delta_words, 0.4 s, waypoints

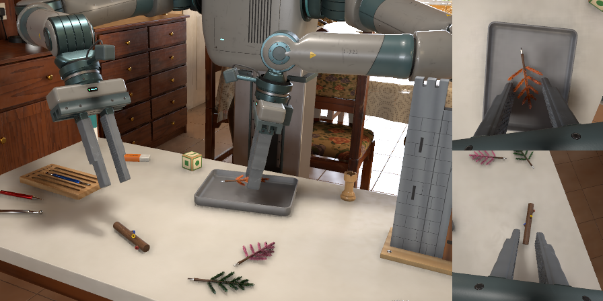R -186 345 794, 33 87 -38, -76 0 -65, 26. L 62 401 936, -17 99 0, -1 0 100, 46. Camera 443, 1 35 94, 100 -2 0

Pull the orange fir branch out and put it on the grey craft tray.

R right 0 L down 18 close 11
